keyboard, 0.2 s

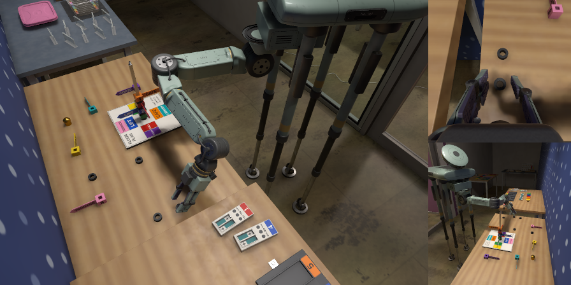R -116 892 498, -50 82 -29, -51 0 86, 45. Base. Camera 944, 0 76 65, 100 0 0

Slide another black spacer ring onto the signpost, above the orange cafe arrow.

> f1 s1
